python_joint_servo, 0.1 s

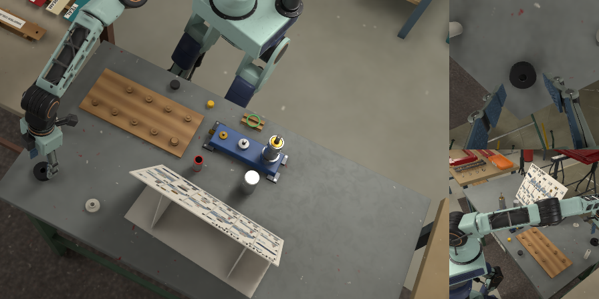R joints 22 73 49 47 -53 64 19, 761 -60 70, 20 -2 -98, 8 100 0, 68. Torso joints 354. Base. Camera 978 559 1495, -38 -18 -91, -64 75 12
arm.servo_j([0.389, 1.273, 0.863, 0.829, -0.920, 1.116, 0.333])
arm.gripper.move(0.068)
torso.move(0.354)
base.move(0.000, 0.000, 0.000)

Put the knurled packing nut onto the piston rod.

arm.servo_j([0.374, 1.318, 0.847, 0.792, -0.923, 1.092, 0.319])
